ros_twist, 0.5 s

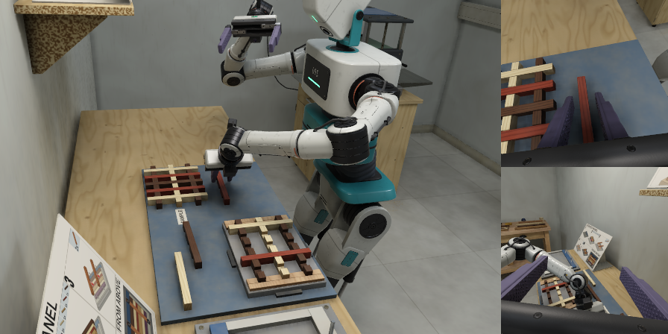R 395 86 435, 38 89 -23, 90 -42 -12, 128. L 453 100 44, -1 -66 -75, -100 1 0, 38. Base. Camera 686 1284 706, -23 -86 -46, -97 23 6

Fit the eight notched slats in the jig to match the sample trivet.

right_twist: {linear: {x: 0.000, y: 0.000, z: 0.000}, angular: {x: 0.00, y: 0.00, z: 0.00}}
right_gripper: {position: 0.128}
left_twist: {linear: {x: 0.000, y: -0.003, z: -0.018}, angular: {x: 0.00, y: 0.00, z: 0.00}}
left_gripper: {position: 0.000}
cmd_vel: {linear: {x: 0.000, y: 0.000}, angular: {z: 0.000}}
